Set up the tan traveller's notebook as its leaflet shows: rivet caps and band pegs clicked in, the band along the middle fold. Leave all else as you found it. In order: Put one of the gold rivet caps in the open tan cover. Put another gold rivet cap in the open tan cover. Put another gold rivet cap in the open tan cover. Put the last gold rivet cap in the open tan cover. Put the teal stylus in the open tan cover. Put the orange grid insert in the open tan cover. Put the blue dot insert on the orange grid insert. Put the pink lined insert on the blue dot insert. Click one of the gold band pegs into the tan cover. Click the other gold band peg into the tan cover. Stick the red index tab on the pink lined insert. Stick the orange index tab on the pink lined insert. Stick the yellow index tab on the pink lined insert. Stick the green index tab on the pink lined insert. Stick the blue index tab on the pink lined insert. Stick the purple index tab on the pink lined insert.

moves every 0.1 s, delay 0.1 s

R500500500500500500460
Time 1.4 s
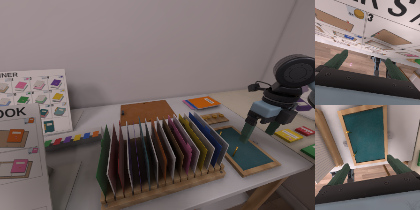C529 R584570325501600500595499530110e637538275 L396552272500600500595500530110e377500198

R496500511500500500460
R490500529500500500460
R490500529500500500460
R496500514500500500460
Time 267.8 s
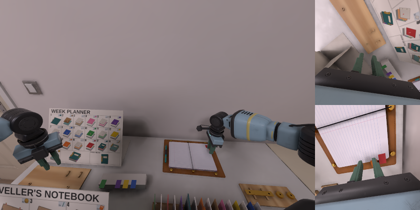C529 R578641369500600497509503600028e613561306 L399606324500600500578500562024e376543250

hold
R512501505501500500500
R524502511502500500500
R523507511502500500500
R515510507502500500500
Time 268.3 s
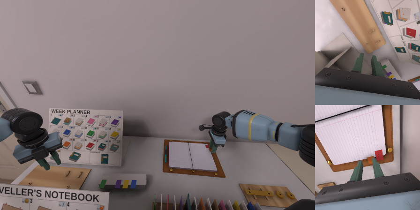C529 R583641371500600498509502600028e614562306 L399606324500600500578500562024e376543250

R507507503
R502502501
hold
hold
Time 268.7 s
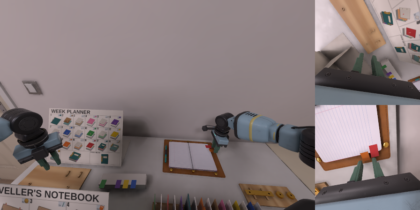C529 R587644373500600500509500600028e614563306 L399606324500600500578500562024e376543250

hold
R501504499
R502508498
R502509498e499500502
R500507500
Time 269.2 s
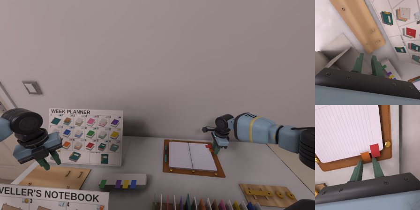C529 R588647372500600500509500600028e614563306 L399606324500600500578500562024e376543250

hold
R500501500
R500501500
hold
R500501500500500499492
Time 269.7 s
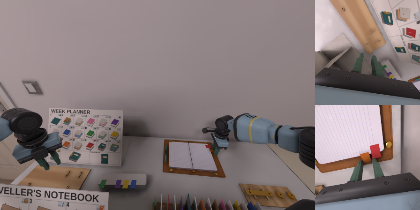C529 R588648372500600500509500600028e613563306 L399606324500600500578500562024e376543250

hold
R500501500500500500500
hold
hold
hold
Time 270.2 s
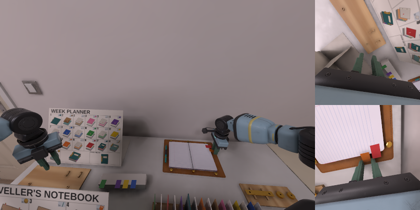C529 R588648372500600500509500600022e613563306 L399606324500600500578500562024e376543250

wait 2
R500500500
R500498500
R500494501
R499490501500500498500
R499488500500500495500
R498492500499500490500
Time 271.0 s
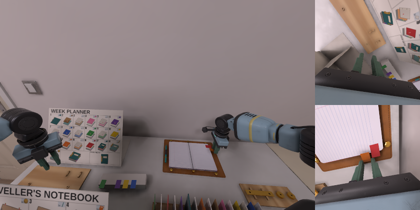C529 R588645372501600500509500600022e614562306 L399606324500600500578500562024e376543250

R496496500498500487500
R495498501498500485500
R496498501499500485500
R496498501499500485500
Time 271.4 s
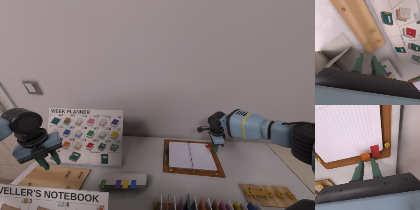C529 R586643372519598498509500600022e609561310 L399606324500600500578500562024e376543250

R497498500498500485500
R496498500499500485500
R496497501499500486500
R498498501499500492500
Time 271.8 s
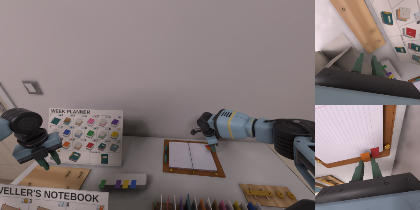C529 R585642373541591497509500600022e600562315 L399606324500600500578500562024e376543250

hold
hold
R500500500500500500500
hold
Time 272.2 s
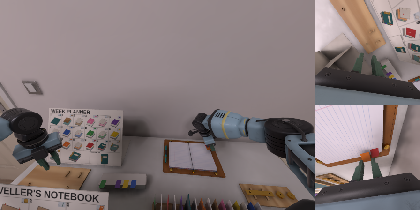C529 R584641373548588496509500600022e596562316 L399606324500600500578500562024e376543250

hold
R501504499
R503507499
R503507500
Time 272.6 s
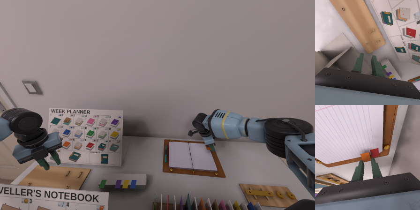C529 R584642373548588496509500600022e596563316 L399606324500600500578500562024e376543250

R501504500
hold
hold
hold
